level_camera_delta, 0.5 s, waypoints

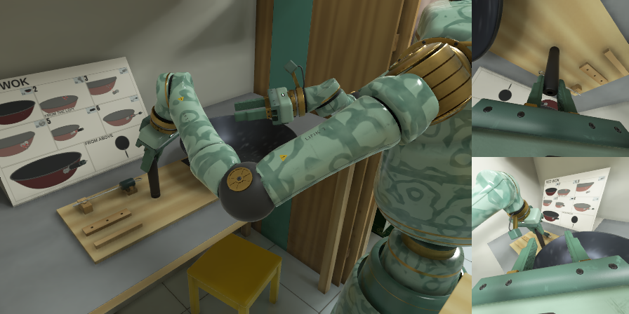R 11 327 786, -99 17 0, 0 -1 100, 52. L -202 432 718, -39 91 16, -38 0 -93, 23. Base. Camera 537, 0 50 87, 100 -1 0

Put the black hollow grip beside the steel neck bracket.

R500500500 L501473500500500500477 B500500500
